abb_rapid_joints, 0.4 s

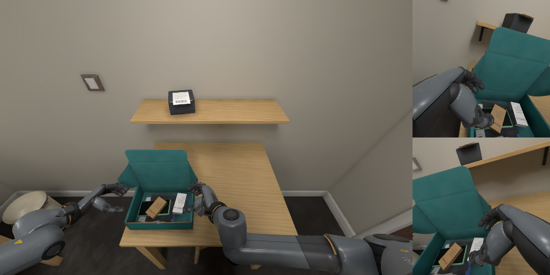R joints 26 46 -81 122 -26 -52 141, 414 64 958, 15 75 -65, 98 -22 -2, 59, tips 16 9 123, 27 84 124, 6 85 125, -16 85 121. L joints -41 87 -8 125 62 5 62, 414 318 956, 17 -74 -66, -97 -24 3, 59, tips 17 -8 124, 27 -83 125, 6 -85 124, -16 -85 121. Torso joints 760. Base. Head 0 42. Camera 133 0 1521, 74 0 -67, 0 -100 0
T_ROB_R: MoveAbsJ [25.7,46.1,-80.8,122.1,-25.6,-51.5,141.3], vmax, fine, tool0;
T_ROB_R: g_MoveTo 58.8;
T_ROB_R: Set_thumb [16.4,8.9,123.5];
T_ROB_R: Set_index [26.9,83.8,124.4];
T_ROB_R: Set_middle [5.6,84.6,124.7];
T_ROB_R: Set_ring [-16.0,84.8,121.1];
T_ROB_L: MoveAbsJ [-41.1,87.3,-7.8,125.2,61.5,5.2,62.5], vmax, fine, tool0;
T_ROB_L: g_MoveTo 59.1;
T_ROB_L: Set_thumb [16.8,-8.4,123.6];
T_ROB_L: Set_index [26.9,-83.4,124.6];
T_ROB_L: Set_middle [5.6,-84.7,124.5];
T_ROB_L: Set_ring [-16.0,-84.9,120.9];
Set_torso [759.6];
Set_base [0.0,0.0,0.0];
Set_head [0.0,42.0];

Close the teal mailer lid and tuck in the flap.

T_ROB_R: MoveAbsJ [25.9,48.3,-81.0,122.7,-26.4,-49.9,142.4], vmax, fine, tool0;
T_ROB_R: g_MoveTo 51.5;
T_ROB_R: Set_thumb [16.4,13.9,123.5];
T_ROB_R: Set_index [26.0,79.6,124.5];
T_ROB_R: Set_middle [5.6,79.6,124.7];
T_ROB_R: Set_ring [-16.0,79.8,121.2];
T_ROB_L: MoveAbsJ [-39.7,92.5,-11.2,123.6,62.1,10.6,64.3], vmax, fine, tool0;
T_ROB_L: g_MoveTo 52.0;
T_ROB_L: Set_thumb [16.8,-13.4,123.6];
T_ROB_L: Set_index [27.0,-79.3,124.6];
T_ROB_L: Set_middle [5.6,-79.8,124.5];
T_ROB_L: Set_ring [-16.0,-79.9,120.9];
Set_base [-0.1,0.0,0.0];
Set_head [-0.1,42.0];
